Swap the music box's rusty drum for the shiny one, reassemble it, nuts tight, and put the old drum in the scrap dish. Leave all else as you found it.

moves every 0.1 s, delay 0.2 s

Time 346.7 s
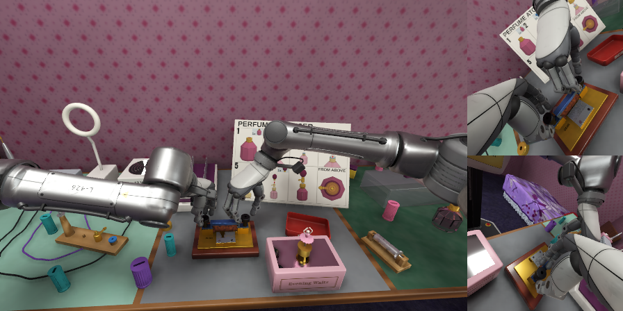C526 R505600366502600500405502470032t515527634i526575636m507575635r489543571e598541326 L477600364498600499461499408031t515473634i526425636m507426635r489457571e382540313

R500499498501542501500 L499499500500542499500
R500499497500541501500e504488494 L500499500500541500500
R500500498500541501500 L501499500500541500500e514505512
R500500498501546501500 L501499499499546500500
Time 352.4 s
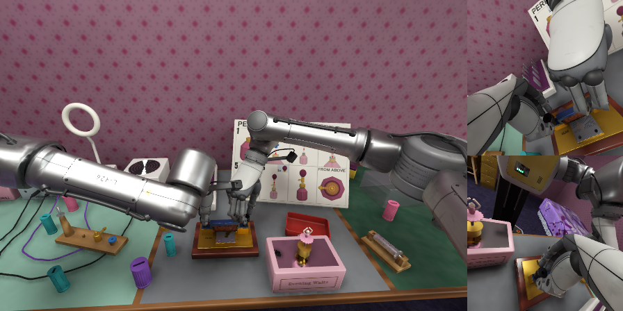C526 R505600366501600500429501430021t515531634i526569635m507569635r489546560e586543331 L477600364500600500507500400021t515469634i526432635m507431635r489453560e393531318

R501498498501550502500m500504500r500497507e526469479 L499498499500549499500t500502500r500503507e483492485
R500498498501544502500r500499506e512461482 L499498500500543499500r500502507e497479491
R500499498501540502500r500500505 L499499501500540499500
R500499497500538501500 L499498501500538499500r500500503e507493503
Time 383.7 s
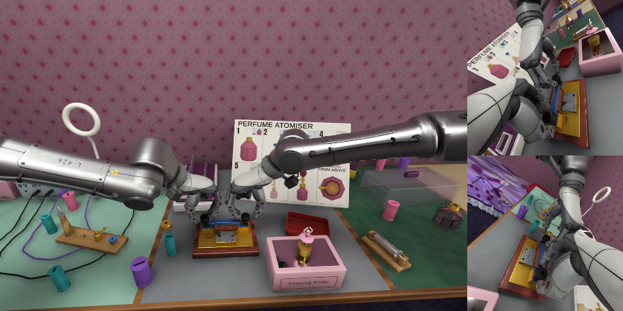C526 R505600366501600499403501524031t515527634i526575635m507574635r489544568e601521319 L476600365499600500419499442032t515474634i526426635m507425635r489456569e383521308

R500500499501539500500e510535507 L500500499499539501500e500554518
R500500500501548500500 L500500499499548500500
R499499500501553500500 L500499498499554500500
R499498499501555500500e465503520 L500498498499555500500
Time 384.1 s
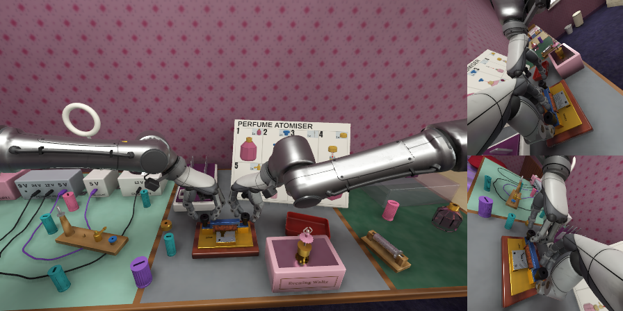C526 R505600366501600499428501569031t515527634i526575635m507574635r489543571e604524319 L476600365499600501401499489032t515473634i526426636m507425635r489456571e384531312

R499498499501556500500 L500499498499555501500
R500499499501556499500e449494520 L500500498499556501500e554510526
R500499499501546498500 L500501498499547501500e549500519
R500499498501532498500 L500500499500533502500
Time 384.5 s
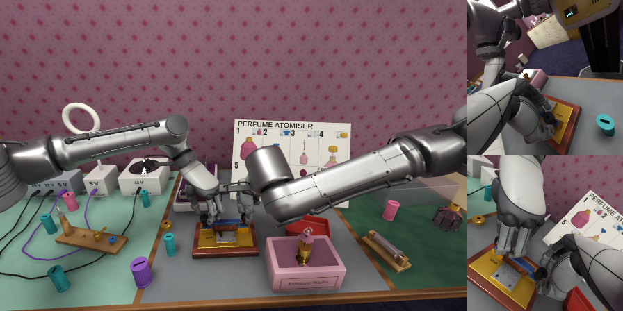C526 R505600366499600499498501600031t515527634i526575635m507574635r489543571e593527326 L477600365501600501421500562032t515473634i526426636m507425635r489456571e397544322

R500499498501518498500 L499500499500519502500
R500499499500508499500
hold
hold
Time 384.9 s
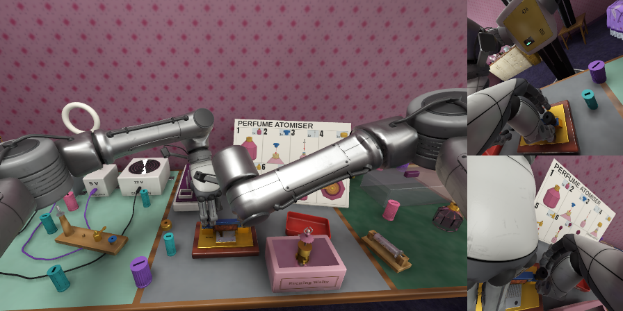C526 R505600366499600500546500589031t515527634i526575635m507574635r489543571e579525330 L477600364501600500462500592032t515473634i526426636m507425635r489456571e411544328

Rt500498500 Li500502500
Rt500502500i500497500m500497500 Lt501496500i500505500m500504500
Rt501505500i500493500m500494500 Lt501493500i500507500m500507500
Rt501509501i500491500m500491500 Lt501495500i500507500m500505500
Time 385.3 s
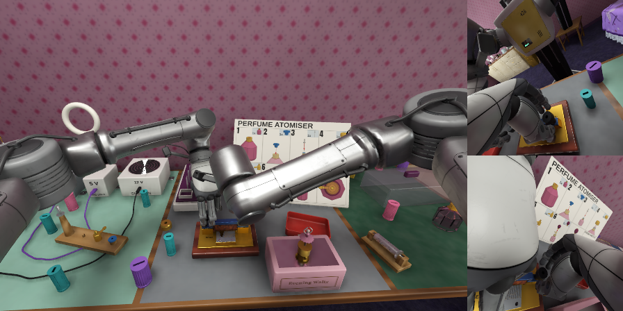C526 R505600366500600500548500588032t515526634i526575635m507574635r489543571e578525330 L477600365500600500463500593031t515473634i526427636m507425635r489456571e412544328

Rt501508501i500495500m500496500 Lt501496500i500505499m500505500
Rt500497500i500496500m500496500 Lt500501500i500503499m500501500
R500500499t500503498i499498499m500499499 Lt500496499i499504499m500502499r500500499
Rt501509497i499495498m500496498r500500497 Lt501491497i499505498m500503498r500500497
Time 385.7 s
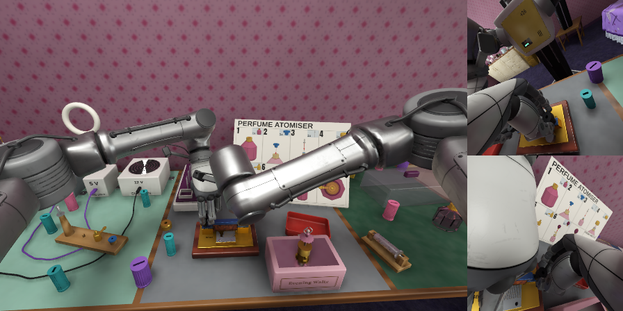C526 R505600366500600500548500588020t515532635i526568636m507568635r489543571e578525330 L477600365500600500463500593020t515468634i526433636m507432635r489456571e412544328

Rt501514496i498494497m499495497 Lt501490497i499506498
R500499498500495500500t501510498i499495499m499496499r500500497 L500499499501495500500t501490498i499507498m500504499r500500497
R500499499500487500500t500510498i499494499m500496499r500500497 L500499498501488500500t500491498r500500497
R500499499500473500500t500510498r500500497e524501493 L500499498500473500500t500492498r500500497
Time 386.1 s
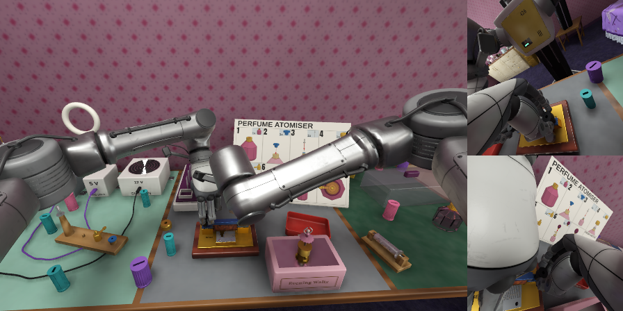C526 R505600366500600500547500588018t516532634i526567635m507566634r489543568e578525330 L477600365500600500462500593018t516467634i526433635m507432635r489456569e412544328

R500499499500458500500t500511497i499493498m500495498r500500497 L500499499500457500500t500491498r500500497
R500499499500448500500t500512497r500501497 L500499499500447500500t501490497r500499497e455488479
R500499499500444501500t500513497i499493498m500494498r500501497 L500499499500444499500t501488497i498507498r500499497
R501499498500444501500t500513496r500501497e538504481 L499499499501445499500t501487496m500504498r500499497
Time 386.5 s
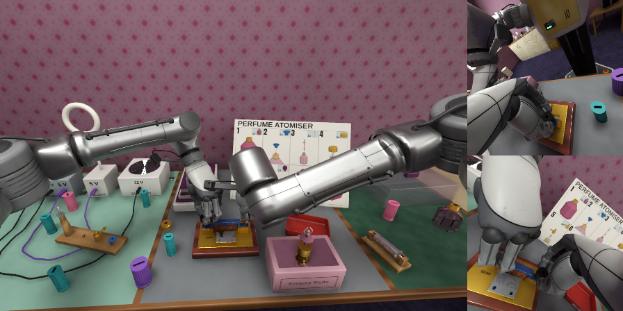C526 R505600366501600500503500600018t516533634i526566635m507566635r489543565e588526327 L477600365499600500425499566017t516467634i526434636m507433635r489456565e402543324

R501500498500445501500t500513496 L499499500501445499500t501486496i498508498
R500500498500450501500t500512497r500501498e510483488 L499499500501450499500t501486496r500499498e482463478
R500500499499457502500t500511497 L500499499501458498500t501487496e495458483
R501499500499463501500t500511497r500502499 L500499499501463499500t501487496r500498499
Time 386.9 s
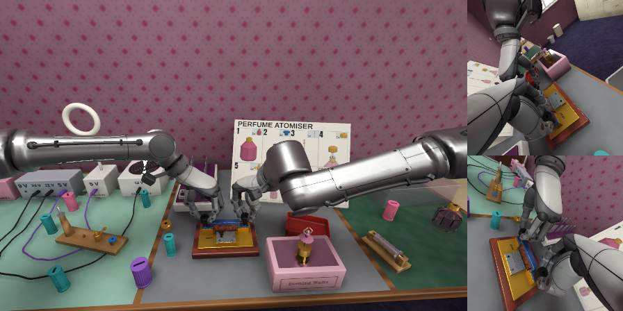C526 R505600366502600500431501572017t516534634i526567636m507567635r489545562e603527320 L476601365498600499400498493017t516467634i526433636m507433634r489455561e386533314

R500500500500465501500t500511496i498492497e495507505 L500500498501464499500t501487496e496493494
R499500499500463500500t499511496e501539513 L500500498501462500500t501487496
R500500499499459500500t499512497e499552517 L501500499501459499500t501487496
R501499499499454500500t500513497i499493498 L501500500501455499500t501488497
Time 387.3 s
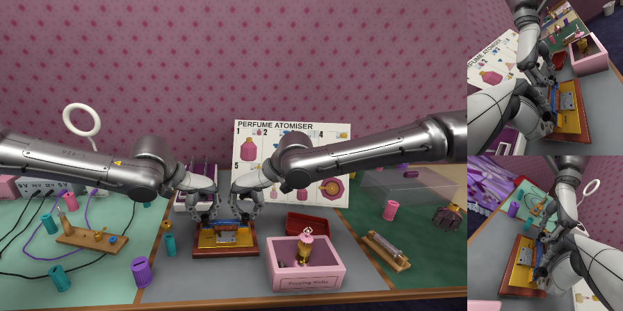C526 R505600366500600501403500525017t516533634i526566635m507566635r489547560e602521319 L476600365499600500419499442017t516466634i526433636m507433635r489453560e384520309

R501499499499449500500t499512497 L500499500501449500500t501487497
R500499499499445500500t499512497 L500500500500444500500t501487497
R500499498499443500500t499512497e449521524 L501500500500443500500t501487496e542500526
R500500498499443499500t499512497 L501499499500443501500t501487496
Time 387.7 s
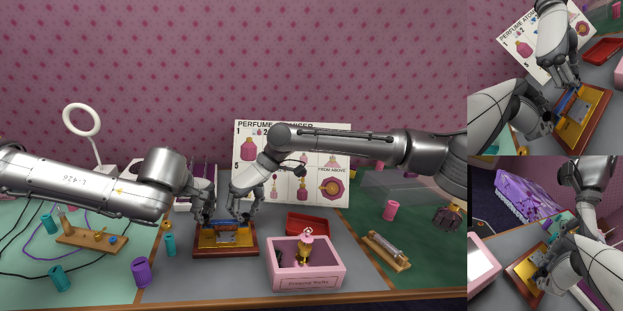C526 R505600366500600501409500459017t516533634i526566635m507566635r489547560e598539326 L477600365500600500473500404017t516466634i526433636m507433634r489453560e385527312

R500500499500444498500t499512497e441503518 L500499499500444502500t501487496e555496524
R500499499500458498500t499513496 L500499499500458502500t501487496
R500499499500479498500t499513496 L500499499500479502500t501486496m500503499
Rt499513496 Lt501487496
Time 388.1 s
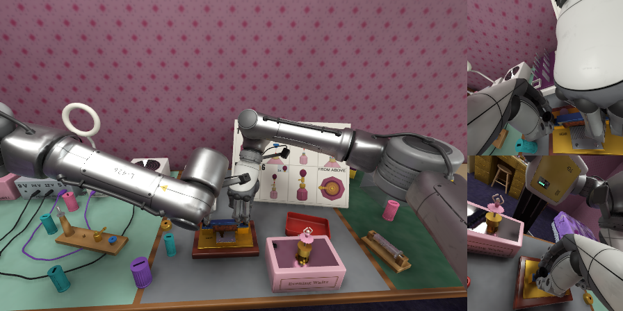C526 R505600366499600501466500406017t516532634i526566635m507566635r489547560e578545334 L477600365501600500550500413017t516467634i526433636m507433634r489453560e402526321

R500499499500500499500t499512497 Lt501487496
Rt499512497 Lt500489497m500502500
Rt499512497 Lt500491498i499507498
Rt499513496 Lt500491498
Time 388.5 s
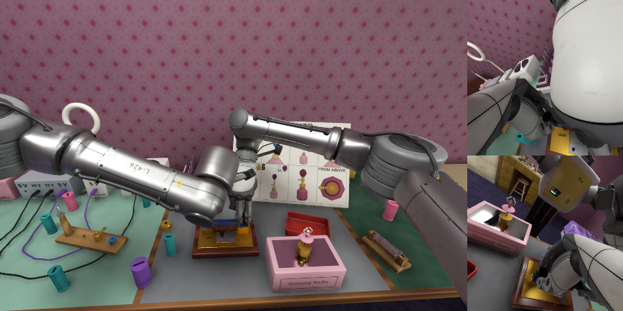C526 R505600366500600500475500403017t516533634i526566635m507566635r489547560e572545335 L477600365500600500558500419017t516467634i526433636m507433634r489453560e408525323

Rt499513496 Lt500491498
Rt499513496 Lt500490497i499506498
Rt498512497 Lt500490497m500501499
Rt498512497 Lt500490497
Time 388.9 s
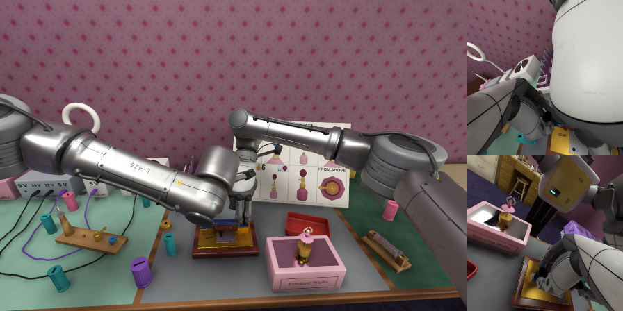C526 R505600366500600500475500403017t516533634i526566635m507566635r489547560e572545335 L477600365500600500558500419018t516467634i526434636m507433635r489453560e408525323

Rt498512497 Lt500491498
Rt498513496 Lt500491498
R501498499t498513496 L499498500t500491498
R501496499t498513496 L499497500t500491498
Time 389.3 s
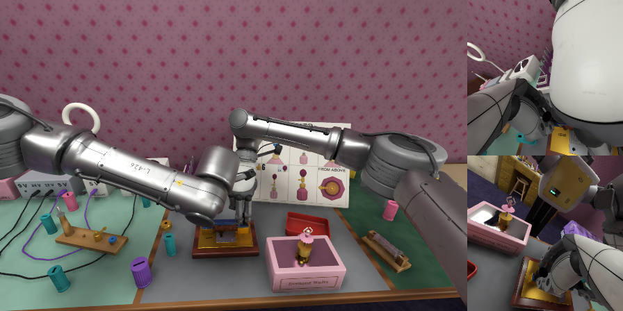C526 R505600366500600500475500403017t516532634i526566635m507566635r489547560e572545335 L477600365500600500558500419018t516467634i526433636m507433635r489453560e408525323

R500494498t498513496 L500494499t500490498
R500493498t498512496 L500493499t500489497i499507498m500502500
R500493499t498512496 L500493499t500488496i498508497m500503499
R500494499t498513497 L500494499t500491497i498506498m500502500
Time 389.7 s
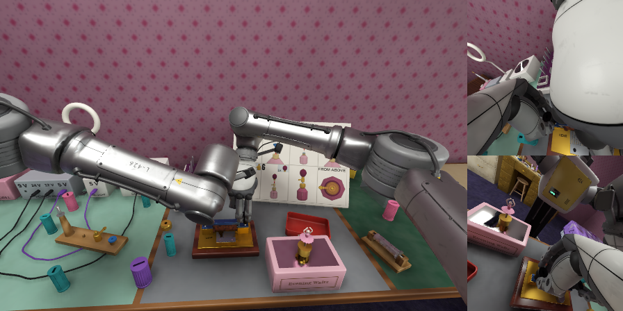C526 R505599366500600500475500403017t516533634i526566635m507566635r489547560e572544335 L476599365500600500558500419018t516467634i526433636m507433635r489453560e408525323

R500496499t498513497 L500495499t500491498i498507498
Rt498513497 Lt500491498
Rt498513496 Lt500491498
Rt498513496 Lt500491498m500502499
